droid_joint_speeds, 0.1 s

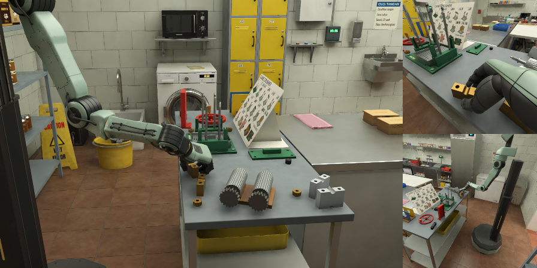R joints 28 18 70 48 -82 -37, 601 -68 884, -16 53 -84, 96 28 -1, 37, tips 20 28 149, 27 83 150, 5 84 150, -16 84 146. Torso joints 773. Base. Camera 517 -1319 1460, 9 94 -33, 100 -9 0

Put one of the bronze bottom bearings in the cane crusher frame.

[0.00, 0.02, -0.05, 0.00, 0.02, -0.02, 0.75, 0.000, 0.012, 0.000, 0.000, -0.017, 0.000, 0.000, -0.018, 0.000, -0.004, -0.017, 0.000, 0.000, 0.000, 0.000, 0.00]
